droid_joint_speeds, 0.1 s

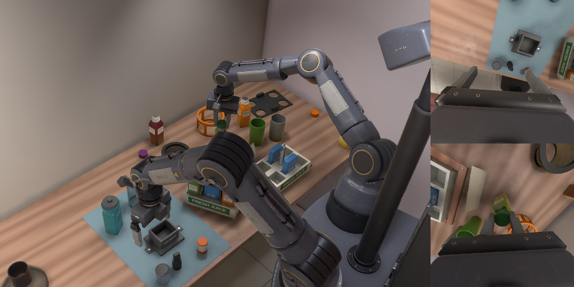R joints 20 62 26 56 -46 68 -101, 629 -294 899, 0 0 -100, 92 38 0, 33. L joints -6 37 -13 94 -16 49 6, 498 252 961, 0 0 -100, 0 -100 0, 110. Torso joints 576. Base. Camera -95 878 2092, 39 -61 -68, -82 -57 4

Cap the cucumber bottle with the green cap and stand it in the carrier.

[-0.03, 0.05, -0.11, -0.08, 0.09, -0.04, 0.53, 0.74, 0.00, 0.01, 0.00, -0.01, 0.00, 0.00, 0.00, 0.00, 0.000, 0.000, 0.000, 0.00]
